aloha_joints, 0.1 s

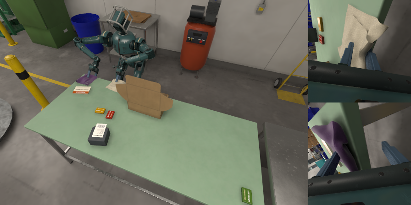R joints 98 45 -117 123 -150 67 9, 518 -164 804, 76 1 -65, -65 0 -76, 100. L joints 111 43 -122 127 37 -67 13, 506 157 845, 77 -1 -64, -64 0 -77, 28. Torso joints 247. Base. Camera 1511 922 1857, -64 -23 -74, -36 93 2
[1.932, 0.745, -2.136, 2.219, 0.646, -1.173, 0.218, 0.26, 1.718, 0.784, -2.038, 2.148, -2.622, 1.177, 0.158, 0.91, 0.247, 0.000, 0.000, 0.000]

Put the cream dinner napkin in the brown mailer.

[1.921, 0.746, -2.141, 2.231, 0.627, -1.183, 0.233, 0.14, 1.718, 0.784, -2.038, 2.148, -2.621, 1.178, 0.158, 0.91, 0.247, 0.000, 0.000, 0.000]
